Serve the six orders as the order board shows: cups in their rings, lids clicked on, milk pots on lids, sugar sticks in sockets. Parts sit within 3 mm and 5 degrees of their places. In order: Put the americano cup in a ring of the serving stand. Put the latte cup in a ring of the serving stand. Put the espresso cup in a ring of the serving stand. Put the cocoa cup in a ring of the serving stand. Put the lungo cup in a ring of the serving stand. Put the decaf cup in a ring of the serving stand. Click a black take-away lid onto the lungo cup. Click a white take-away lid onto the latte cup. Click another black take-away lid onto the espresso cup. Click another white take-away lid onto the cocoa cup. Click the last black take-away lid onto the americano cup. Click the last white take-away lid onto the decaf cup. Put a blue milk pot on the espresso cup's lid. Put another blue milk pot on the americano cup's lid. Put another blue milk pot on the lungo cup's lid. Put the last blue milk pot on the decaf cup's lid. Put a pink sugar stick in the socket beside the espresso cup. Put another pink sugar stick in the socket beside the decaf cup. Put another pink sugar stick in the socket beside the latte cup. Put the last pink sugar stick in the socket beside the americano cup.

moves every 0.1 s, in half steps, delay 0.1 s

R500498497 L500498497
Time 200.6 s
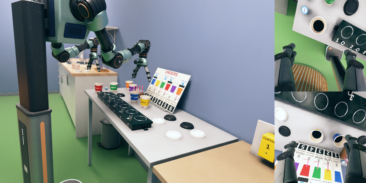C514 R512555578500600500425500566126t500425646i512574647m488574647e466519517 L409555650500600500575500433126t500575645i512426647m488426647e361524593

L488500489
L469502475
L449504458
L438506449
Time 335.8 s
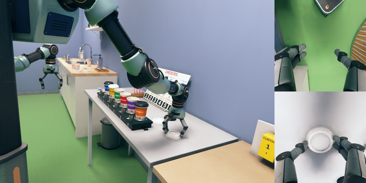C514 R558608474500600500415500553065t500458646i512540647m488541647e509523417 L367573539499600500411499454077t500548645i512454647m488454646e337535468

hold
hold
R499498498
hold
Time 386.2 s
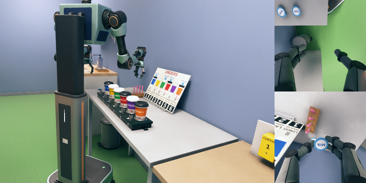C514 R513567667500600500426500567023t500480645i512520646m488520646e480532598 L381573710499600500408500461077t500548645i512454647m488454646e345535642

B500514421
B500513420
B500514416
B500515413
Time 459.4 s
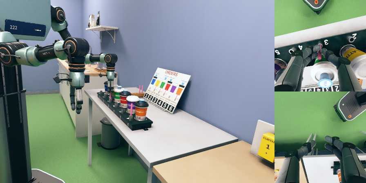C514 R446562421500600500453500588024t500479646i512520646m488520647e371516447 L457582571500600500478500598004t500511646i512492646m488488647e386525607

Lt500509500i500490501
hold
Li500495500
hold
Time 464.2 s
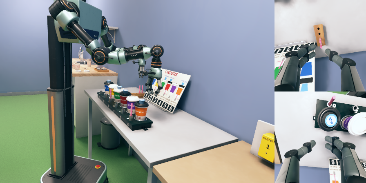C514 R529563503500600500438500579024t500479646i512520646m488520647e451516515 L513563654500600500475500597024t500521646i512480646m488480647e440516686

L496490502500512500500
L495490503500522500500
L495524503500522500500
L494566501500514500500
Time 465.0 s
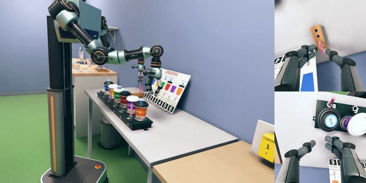C514 R529562503500600500438500579024t500479646i512520646m488520647e451516515 L512576655500600500490500599024t500521646i512480646m488480647e437521681

hold
hold
L497514499
L497532499
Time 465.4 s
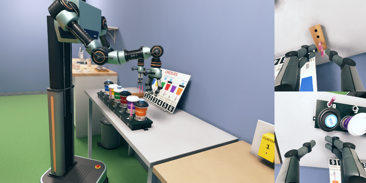C514 R529563503500600500438500579024t500479646i512520646m488520647e451516515 L512578655500600500490500599024t500521646i512480646m488480647e436522680

L497540499500502500500
L499538498
R497498499 L497534499
L497528499
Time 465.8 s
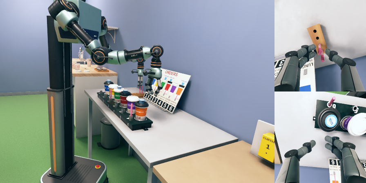C514 R529562503500600500438500579024t500479646i512520646m488520647e451516515 L512586655500600500491500600024t500521646i512480646m488480647e435525676

L496516497
hold
L497498499
Lt500495499i500504500m500505499
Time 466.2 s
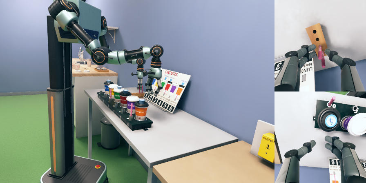C514 R529562503500600500438500579024t500479646i512520646m488520647e451516515 L512590655500600500491500600024t500521646i512480646m488480647e434527674

Lt500494499i500505500m500506499
Lt500494500
Lt500496500i500505500m500505500
Lt500496500i500505500m500504500
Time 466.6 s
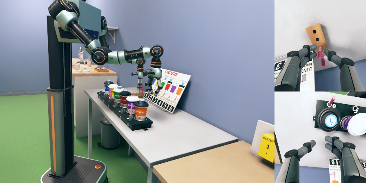C514 R529562503500600500438500579024t500479646i512520646m488520647e451516515 L512590655500600500491500600015t500516645i512484646m488485646e434527674

Lt500495500i500505500m500504500
Li500505500m500505500
Lt500496500i500505500m500505500
Lt500501500i500505500m500499500
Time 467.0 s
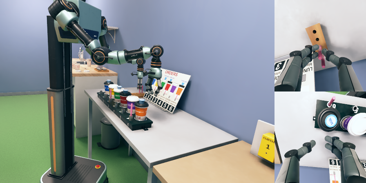C514 R529562503500600500438500579024t500479646i512520646m488520647e451516515 L512590655500600500491500600005t500512645i512489647m488489647e434527674

Li500505500m500499500
Lt500496499i500501499m500503499
Li500500499m500505499
Lt500495499
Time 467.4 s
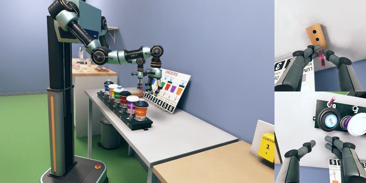C514 R529562503500600500438500579024t500479646i512520646m488520647e451516515 L512590655500600500491500600003t500512646i512495647m488489647e434527674

hold
Lm500505498
hold
hold
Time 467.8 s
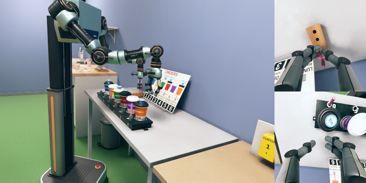C514 R529562503500600500438500579024t500479646i512520646m488520647e451516515 L512590655500600500491500600001t500510646i512494646m488489647e434527674

hold
L497484499
L497466499
L498442501
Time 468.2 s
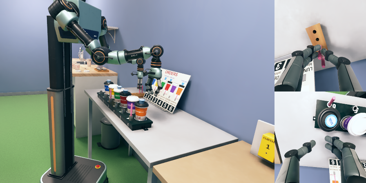C514 R529562503500600500438500579024t500479646i512520646m488520647e451516515 L512590655500600500491500600001t500510646i512494646m488489647e434527674

L497422499
L497398499
L495382498500498500500
L492374497500496500500
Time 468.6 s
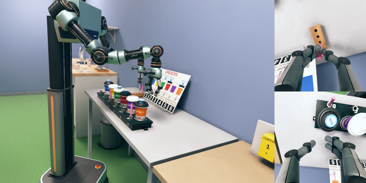C514 R529562503500600500438500579024t500479646i512520646m488520647e451516515 L512574655500600500491500600001t500510646i512494646m488489647e437521682

L487378495500496500500
L481408493498494501500
L478438495498494501500
L482468495
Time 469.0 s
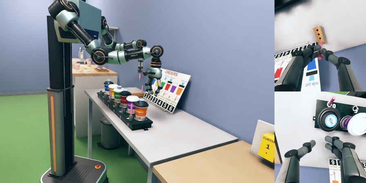C514 R529562503500600500438500579024t500479646i512520646m488520647e451516515 L510551654501600500488500599001t500510646i512494646m488489647e442506695

L490488498500498500500
hold
hold
hold
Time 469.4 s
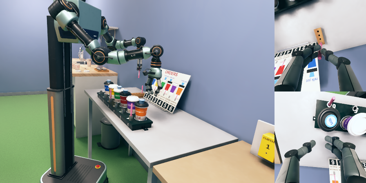C514 R529562503500600500438500579024t500479646i512520646m488520647e451516515 L508547654501600500485500599001t500510646i512494646m488489647e442501698

hold
B499498500
B494492500
B488482500
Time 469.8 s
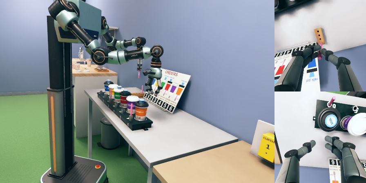C514 R529562503500600500438500579024t500479646i512520646m488520647e451516515 L508547653500600500485500599001t500510646i512494646m488489647e442501698

B481472500
B475463500
B469456500
B466450500
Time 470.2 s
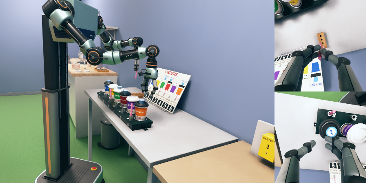C514 R520563495500600500438500579024t500479646i512520646m488520647e441516507 L499548646500600500486500599001t500510646i512494646m488489647e433500690

B463446500
B461443500
B460442499
B462444499
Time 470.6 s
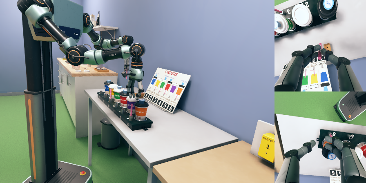C514 R500563477500600500438500579024t500479646i512520646m488520647e421516489 L479547627500600500485500599001t500510646i512494646m488489647e413501672

B463446500
B467451500
B471457500
B475464500
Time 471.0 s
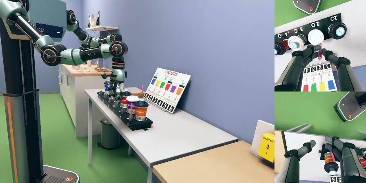C514 R481562460500600500438500579024t500479646i512520646m488520647e401516471 L460547611501600500486500599001t500510646i512494646m488489647e393501653

B481473500
B487482500
B494491500
hold
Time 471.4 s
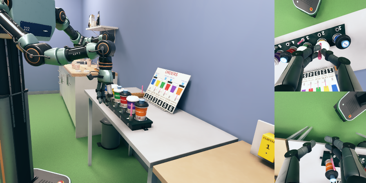C514 R468562448500600500438500579024t500479646i512520646m488520647e391516461 L447547598501600500486500599001t500510646i512494646m488489647e382501643

hold
hold
hold
hold
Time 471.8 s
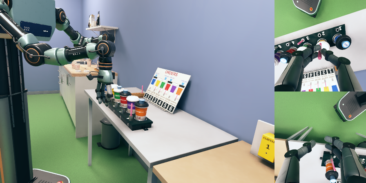C514 R468563448500600500438500579024t500479646i512520646m488520647e390516460 L448548599500600500486500599001t500510646i512494646m488489647e382501643

hold
hold
hold
hold
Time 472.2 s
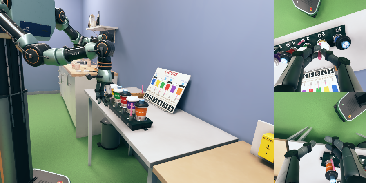C514 R467562448500600500438500579024t500479646i512520646m488520647e390516460 L447547599501600500486500599001t500510646i512494646m488489647e382501643

hold
L487486495500496500500
L478482491500492500500
L478514491500492500500
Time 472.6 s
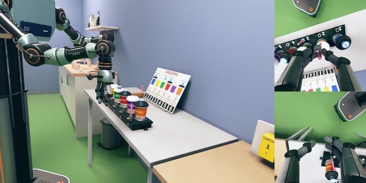C514 R468563448500600500438500579024t500479646i512520646m488520647e390516460 L447547599500600500485500599001t500510646i512494646m488489647e382500644

L483558493500494500500
L489592496
L495602498500498500500
L495592498
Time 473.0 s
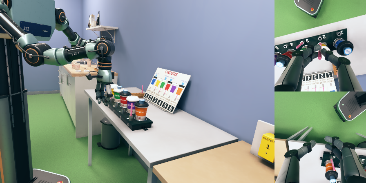C514 R468562448500600500438500579024t500479646i512520646m488520647e390516460 L444556597500600500480500598001t500510646i512494646m488489647e377507640

L495568498
L495534498
L497510499
hold
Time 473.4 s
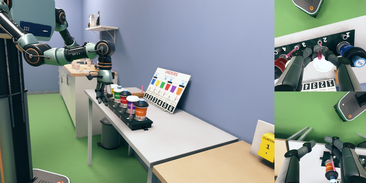C514 R468562448500600500438500579024t500479646i512520646m488520647e390516460 L443572597500600500480500598001t500510646i512494646m488489647e372517632

hold
L500506496
L504516494
L501520493
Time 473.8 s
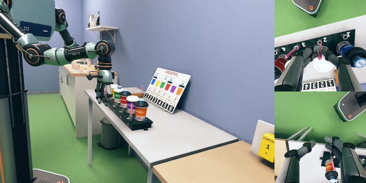C514 R468562448500600500438500579024t500479646i512520646m488520647e390516460 L444572597500600500480500598001t500510646i512494646m488489647e372518631

L498520496
L496522500
L496524500
L497524499
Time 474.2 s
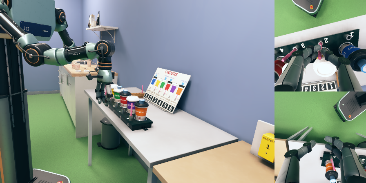C514 R468562448500600500438500579024t500479646i512520646m488520647e390516460 L444577596500600500480500598001t500510646i512494646m488489647e370522627

L497522499
L497514499
L495504503
hold
